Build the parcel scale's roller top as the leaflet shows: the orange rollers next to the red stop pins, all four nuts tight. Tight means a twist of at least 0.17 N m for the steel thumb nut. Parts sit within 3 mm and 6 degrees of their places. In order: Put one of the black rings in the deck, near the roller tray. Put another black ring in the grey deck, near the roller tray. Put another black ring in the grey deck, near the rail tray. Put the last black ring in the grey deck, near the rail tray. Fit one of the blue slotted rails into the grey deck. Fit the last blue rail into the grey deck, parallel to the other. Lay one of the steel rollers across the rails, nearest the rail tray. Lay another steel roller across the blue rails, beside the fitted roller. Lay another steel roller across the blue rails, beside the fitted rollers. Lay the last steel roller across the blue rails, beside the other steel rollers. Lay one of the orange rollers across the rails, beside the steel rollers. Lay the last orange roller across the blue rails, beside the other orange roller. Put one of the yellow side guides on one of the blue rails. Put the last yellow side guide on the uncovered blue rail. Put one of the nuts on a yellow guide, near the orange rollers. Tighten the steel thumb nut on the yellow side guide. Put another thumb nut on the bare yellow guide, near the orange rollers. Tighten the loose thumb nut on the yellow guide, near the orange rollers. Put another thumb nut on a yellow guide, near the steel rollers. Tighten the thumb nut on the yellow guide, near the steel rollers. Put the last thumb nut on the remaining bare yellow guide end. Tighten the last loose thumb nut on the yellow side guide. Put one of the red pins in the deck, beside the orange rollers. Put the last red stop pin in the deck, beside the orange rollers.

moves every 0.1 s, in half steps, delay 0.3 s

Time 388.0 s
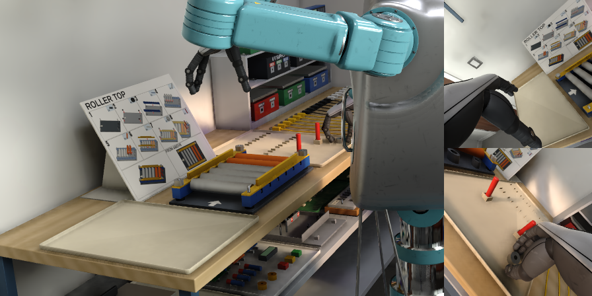C515 R582651816500600500405500532032t515523624i521571625m504569625e635587749 L497572642500600500595500468096t515512623i521394624m504394625e497527564

R498502501501498502500i500497500m500496500
Rt500505500i500497501m500496501
R500502500500500500500t500506500i500497501m500496501
Ri500495500m500495500
Rt500507499i500493499m500499499
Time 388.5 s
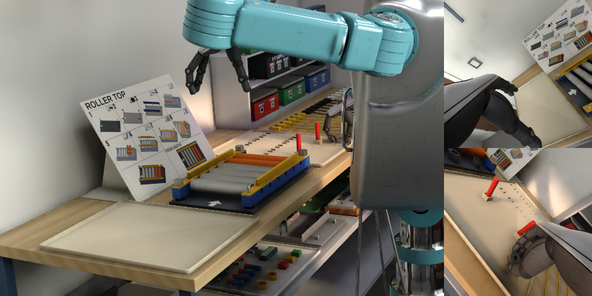C515 R582651816500600500405500531024t515526625i521566625m504564625e635587749 L497572642500600500595500468096t515512623i521394624m504394625e497527564

Rt500502499i500494500m500499499
Rt501508498i499497499m500497499
Rt501513497i499495498m500495499
Rt502518495i499492497m500494498
R500500500
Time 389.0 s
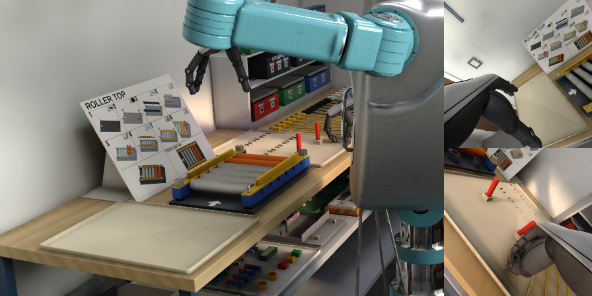C515 R582651816500600500405500531019t515528625i522562626m504562626e635587749 L497572642500600500595500468096t515512623i521394624m504394625e497527564

R498484501
R498462501500498500500
R500438500500490500500
R499422496500476500500
R492412486500456500500
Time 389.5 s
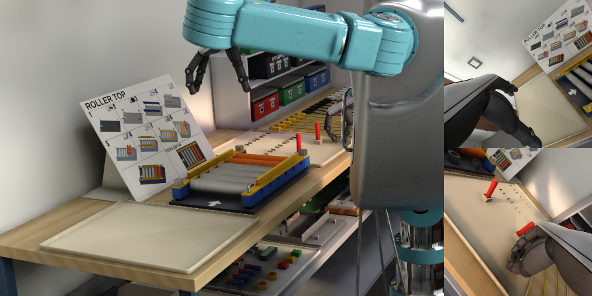C515 R582648816500600500405500531017t515530625i521562626m504561626e637586749 L496572642500600500595500468096t515512623i521394624m504394625e497527564

R483412471500438500500t500515496
R470430445500428500500
R459456423498426501500e489476516
R455480411498426501500e487484512
R451494406497426500500
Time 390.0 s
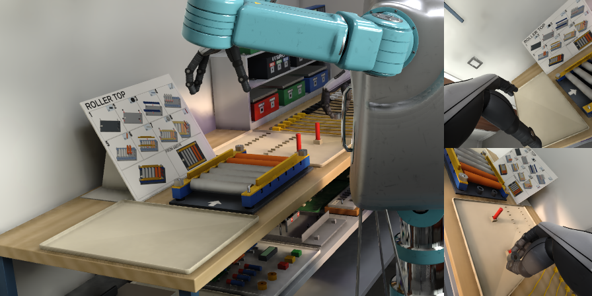C515 R579627810500600501401500489017t515530625i521562626m504561626e637577754 L497572642500600500595500468096t515512623i521394624m504394625e497527564

R450498405499426498500
R448500406500426500500
R450500405498426501500
R450500405498426501500
R450500405498426501500
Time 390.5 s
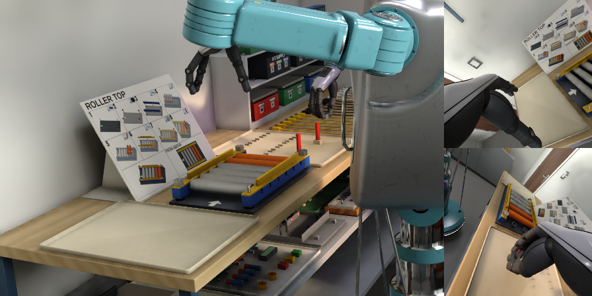C515 R568624788501600501424501435017t515530625i521562626m504561626e633575756 L497572642500600500595500468096t515512623i521394624m504394625e498527564

R448500406498426501500
R448500406498426501500
R448500406498428501500e423520501
R448500406500428500500e418508502
R451500406500428500500e413502498
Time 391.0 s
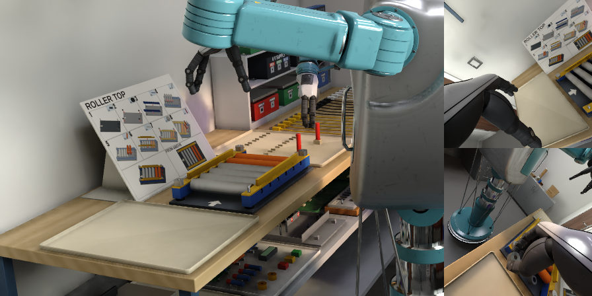C515 R555624764500600500481500402017t515530625i521562626m504561626e621576759 L497572642500600500595500468096t515512623i521394624m504394625e498527564

R451498406500428500500e407502490
R451498406499428498500e401498485
R451500406499428498500e399494479
R451500406498428501500e395488472
R451500406498428501500e392480464
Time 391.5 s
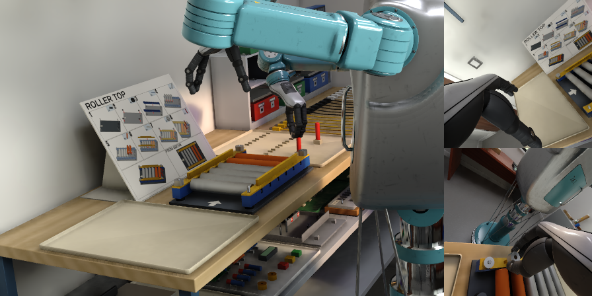C515 R542624739500600501546501411017t515530625i521562626m504561626e599579759 L497572642500600500595500468096t515512623i521394624m504394625e498527564

R451500406500428500500e390474455
R451500406500428500500e392468444
R451500406500428500500e395460434
R453500408500428500500e399454424
R453500408500428500500e405450412
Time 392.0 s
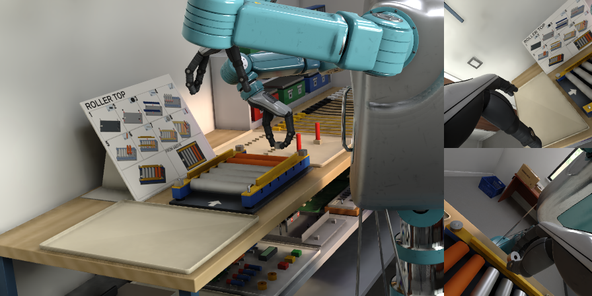C515 R529624714500600500591500458017t515530625i521562626m504561626e571575750 L497572642500600500595500468096t515512623i521394624m504394625e497527564

R450498408498428501500e414446400
R453500408498430501500e425446391
R457502417500436500500e442454394
R463508428501444502500e459472403
R471516449500462503500
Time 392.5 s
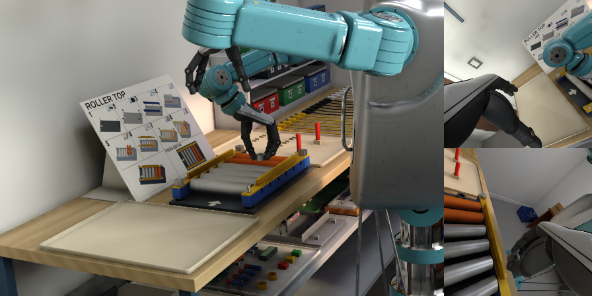C515 R516624690501600500597500523017t515530625i521562626m504561626e545563728 L496572642500600500595500468096t515512623i521394624m504394625e498527564

R483522468498482501500
R493516485498494501500
hold
R500500500
hold
